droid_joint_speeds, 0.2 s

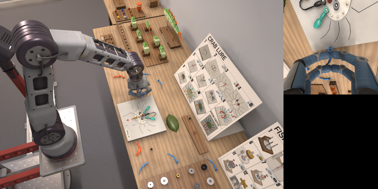R joints -10 10 123 6 38 -163, 769 97 43, 16 10 -98, -97 21 -14, 1, tips 18 -8 131, 18 9 131, -18 6 129, -18 -6 129. Torso joints 242. Camera 577 -514 929, 18 55 -82, 95 -30 1

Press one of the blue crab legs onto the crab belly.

[0.36, -0.08, 0.16, -0.02, -0.09, 0.11, 1.00, 0.000, 0.000, 0.000, 0.000, 0.000, 0.000, 0.000, 0.000, 0.000, 0.000, 0.000, 0.000, 0.000]
